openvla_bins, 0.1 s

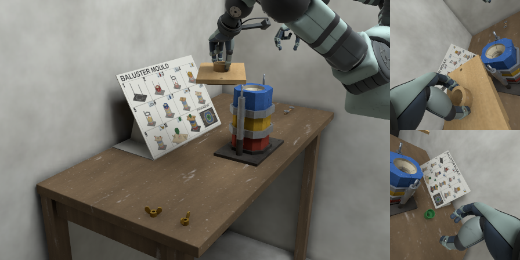R 341 -306 1564, -1 93 36, -98 -8 19, 41, tips 13 12 105, 20 66 106, 5 66 105, -8 34 55. L 77 -186 1201, -3 92 39, 41 37 -83, 40, tips 13 -12 105, 20 -64 105, 6 -65 106, -9 -36 47. Base. Camera 598, 0 -93 -36

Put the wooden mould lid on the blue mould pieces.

128 128 128 128 128 128 129 128 128 128 128 128 128 128 128 128 128 128 128 140 122 145 127 141 132 78 128 129 128 128 127 128 128 128 128 128 128 128 128 128 128
